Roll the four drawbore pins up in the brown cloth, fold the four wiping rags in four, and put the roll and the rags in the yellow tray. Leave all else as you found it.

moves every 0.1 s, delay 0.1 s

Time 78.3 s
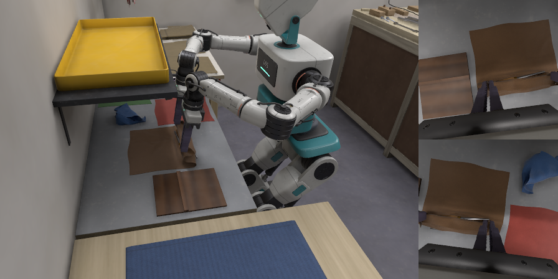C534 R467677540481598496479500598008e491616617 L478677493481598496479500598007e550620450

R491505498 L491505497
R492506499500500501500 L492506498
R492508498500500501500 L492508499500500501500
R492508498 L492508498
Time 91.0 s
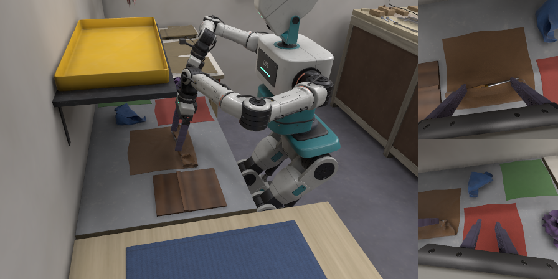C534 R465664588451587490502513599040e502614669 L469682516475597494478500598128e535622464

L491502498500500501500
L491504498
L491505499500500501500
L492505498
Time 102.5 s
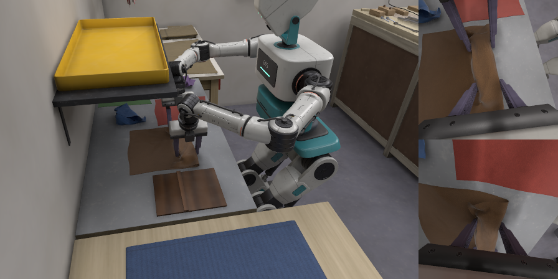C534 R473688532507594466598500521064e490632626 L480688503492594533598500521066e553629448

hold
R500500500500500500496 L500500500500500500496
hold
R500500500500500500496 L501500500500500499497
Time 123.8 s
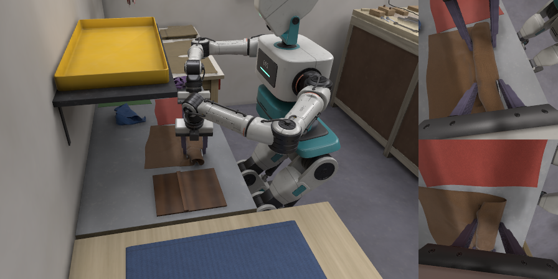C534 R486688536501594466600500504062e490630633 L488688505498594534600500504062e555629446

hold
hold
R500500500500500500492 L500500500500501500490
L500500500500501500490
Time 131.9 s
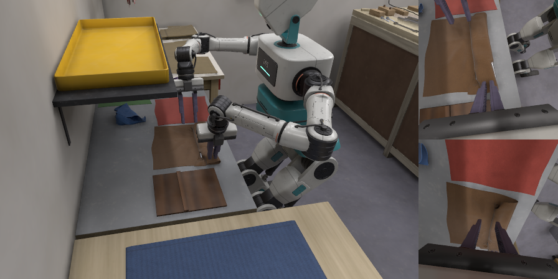C534 R481675538507594467598500521040e490625633 L504685493492594533598500521010e577628437

L501506500
L503503500
L505501501
L505500501
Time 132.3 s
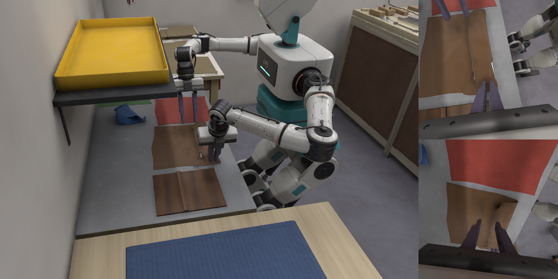C534 R481675538507594467598500521040e490625633 L505688493492594533598500521010e577629437

L506500502
L508500502
L507500501
L504500501
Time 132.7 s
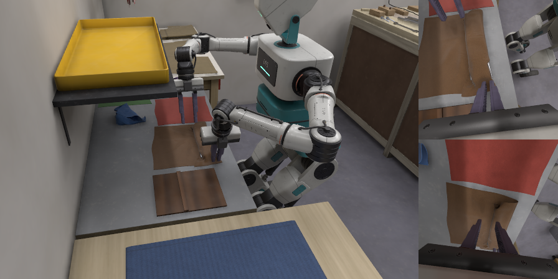C534 R481675538507594467598500521040e490625633 L508688494492594533598500521010e580629437

L502500501
hold
hold
hold
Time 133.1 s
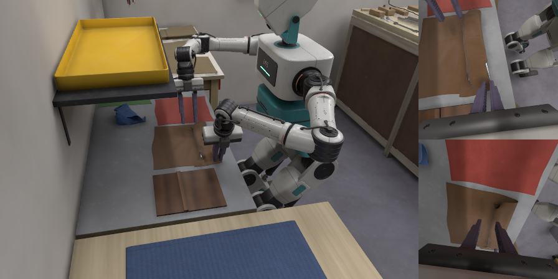C534 R481675538507594467598500521040e490625633 L509688494492594533598500521010e581629436

L500495500500500500503
L499489500500500500505
L498486499
L495486498500500500510
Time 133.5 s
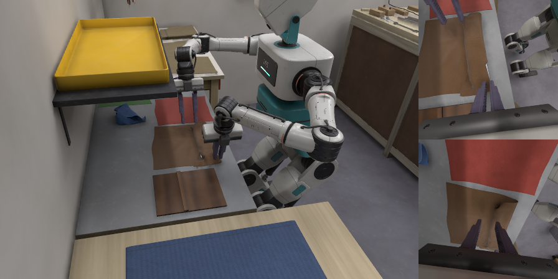C534 R481675538507594467598500521040e490625633 L509685494492594534598500521010e580628436

L491490498
L486495498500500500507e487495502
L476499497
L469499496500500500503
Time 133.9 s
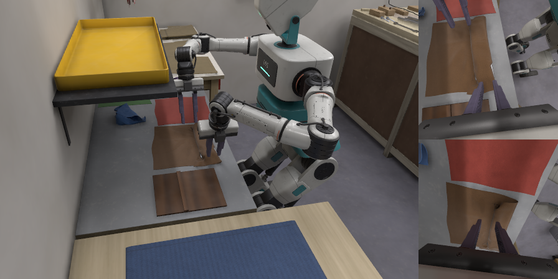C534 R481675538507594467598500521040e490625633 L504681493492594533598500521027e577627437

L476501497
L488502498
L495505498
L498508499
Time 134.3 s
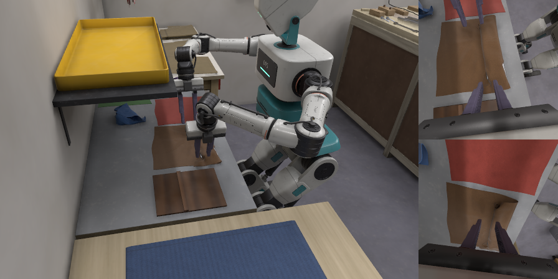C534 R481675538507594467598500521040e490625633 L495681492493594534598500521030e569627440

L499511500
L500513500
L500512500
L500508500
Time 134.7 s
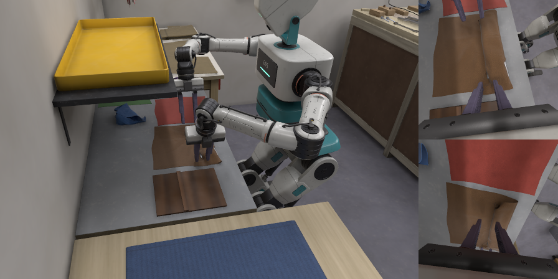C534 R481675538507594467598500521040e490625633 L495687492493594534598500521030e569629440

L500504500
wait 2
L500501500500500500495
hold
L500500500500500500493
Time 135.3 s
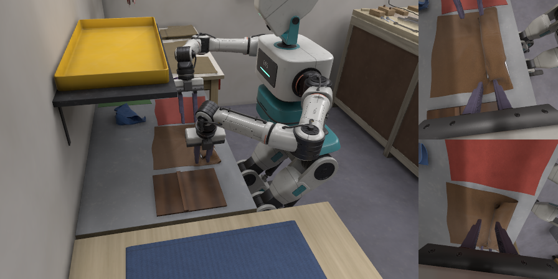C534 R481675538507594467598500521040e490625633 L495688492492594534598500521030e569629440

L500500500500500500504
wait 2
L500500500500500500497
hold
L500501500500500500495
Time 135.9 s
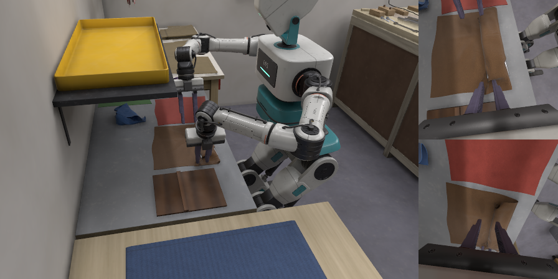C534 R481675538507594467598500521040e490625633 L495688492493594534598500521024e569629440

hold
hold
L500500500500500500494
hold
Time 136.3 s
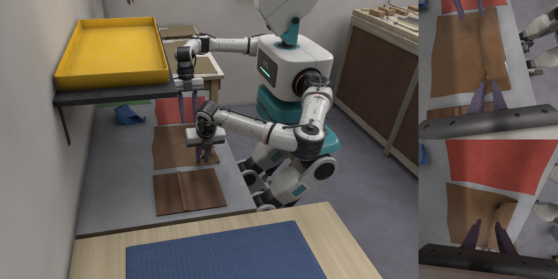C534 R481675538507594467598500521040e490625633 L495688492492594534598500521013e569629440

hold
hold
L499501500500500500497
L499501500500500500497
L500500500
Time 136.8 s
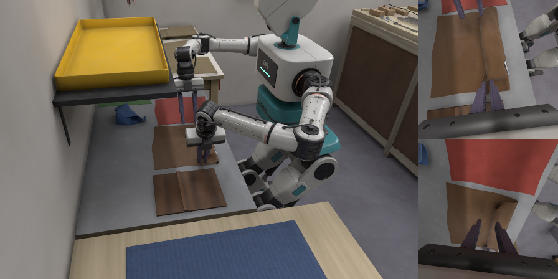C534 R481675538507594467598500521040e490625633 L495688492492594534598500521010e569629440

L500500500500500500496
hold
hold
hold
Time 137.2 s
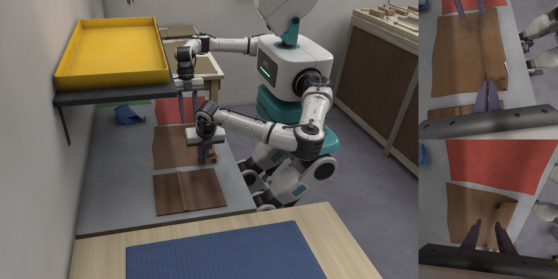C534 R481675538507594467598500521040e490625633 L495688492492594534598500521005e569629440

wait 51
L500497500
L501493500
L502488501500500500495
L504485501
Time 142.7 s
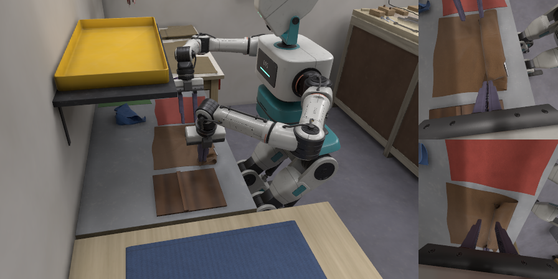C534 R481675538507594467598500521040e490625633 L495686492492594534598500521004e569629440

L504485502
L505487502
L508489503
L510490504
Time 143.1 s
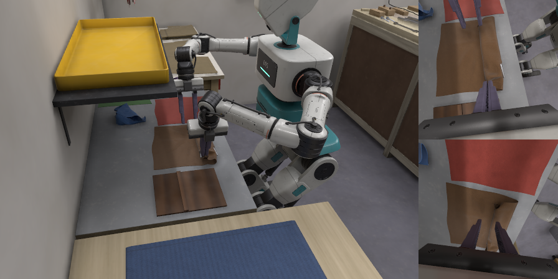C534 R481675538507594467598500521040e490625633 L497680493492594534598500521003e570627439

L513491504
L515492505
L515494506
L515496505
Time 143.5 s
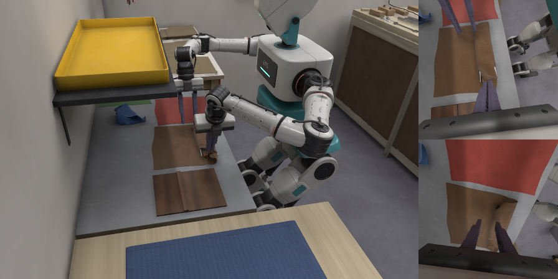C534 R481675538507594467598500521040e490625633 L502676495492594534598501521003e573626438

Re501500500 L515499505e510496497
L515501505500500499500
L514502505
L514503504
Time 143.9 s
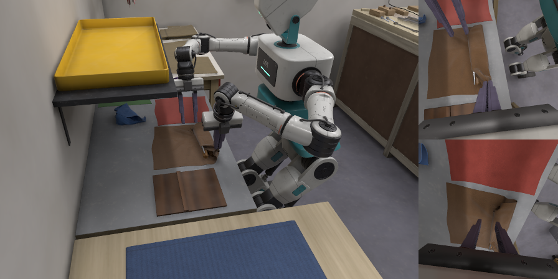C534 R481675538507594467598500521040e490625633 L509675497493594533598500521003e578625437

L515504504
L515505505
L512505504
L508504503
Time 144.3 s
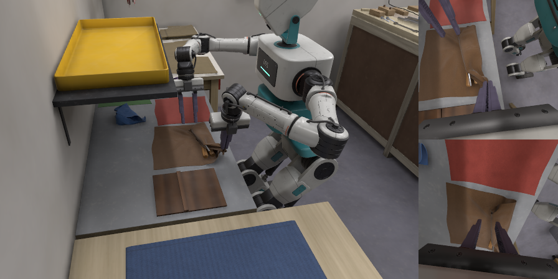C534 R481675538507594467598500521040e490625633 L516677499493594533598500521003e582625436

hold
hold
L500500500
hold
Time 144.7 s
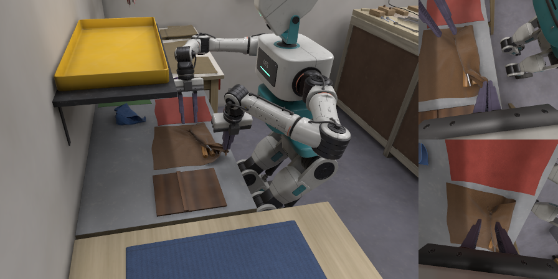C534 R481675538507594467598500521040e490625633 L517678500493594533598500521003e584626436

hold
hold
L497497499
L493494498
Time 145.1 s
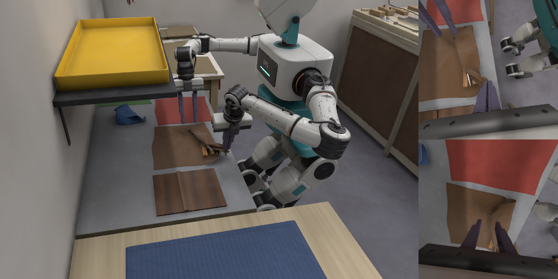C534 R481675538507594467598500521040e490625633 L517678500493594533598500521003e584626436

L489492498
L487491497
L486493497
L485496497
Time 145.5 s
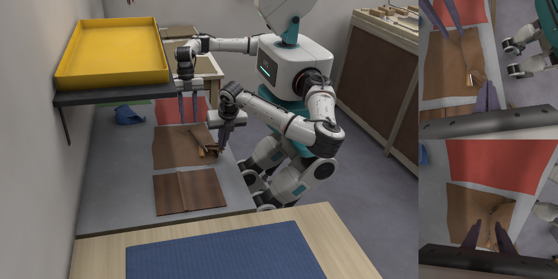C534 R481675538507594467598500521040e490625633 L512674499493594534598500521003e580625436

L484498496
L484500496
L484502496500500501500
L484504495
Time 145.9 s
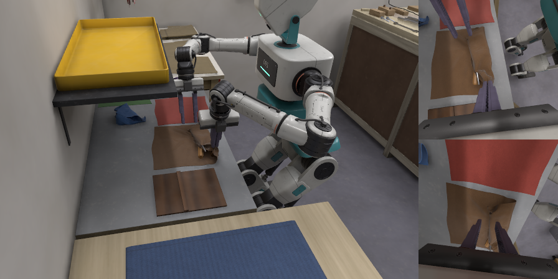C534 R481675538507594467598500521040e490625633 L505674497493594534598499521003e575625438

L484504495
L486505495
L487507496e492499502
L488510496e494500501
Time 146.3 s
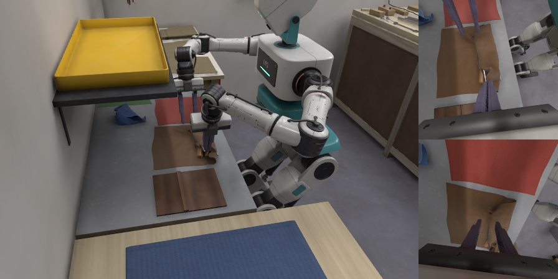C534 R481675538507594467598500521040e490625633 L499676495493594534598500521003e570626439

L489512497e494502502
L491514497
L494512497
L496510498
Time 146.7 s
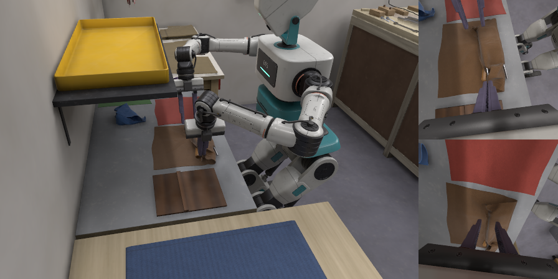C534 R481675538507594467598500521040e490625633 L495680494493594534598500521003e567627440

hold
hold
L500500500
hold
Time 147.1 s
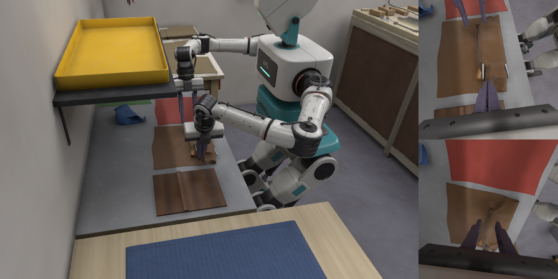C534 R481675538507594467598500521040e490625633 L494683493493594534598500521003e567628440

hold
hold
L500500500500500500510
L500500500500500500505
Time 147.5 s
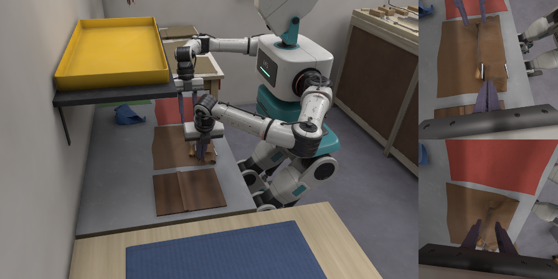C534 R481675538507594467598500521040e490625633 L494683493493594534598500521003e567628440

L500500500500500500511
hold
hold
hold
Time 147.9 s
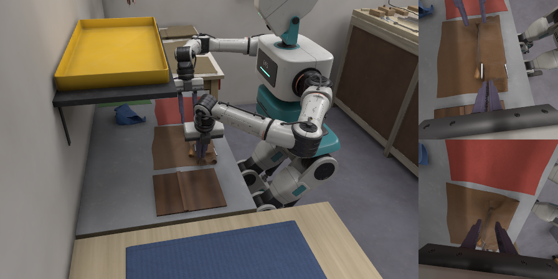C534 R481675538507594467598500521040e490625633 L494683493492594534598500521012e567628440

hold
hold
L500500500500500500509
hold
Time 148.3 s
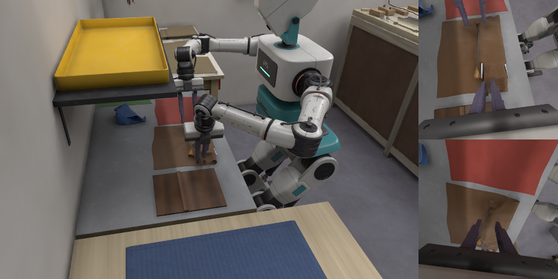C534 R481675538507594467598500521040e490625633 L494683493493594534598500521022e567628440

hold
hold
L500500500500500500505
L500499500
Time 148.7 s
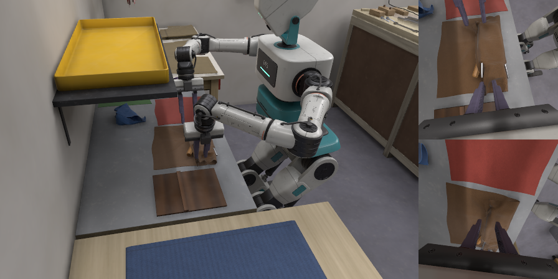C534 R481675538507594467598500521040e490625633 L494683493493594534598500521027e567628440

L499496500
L498491500
L497486499500500500504
L496482499
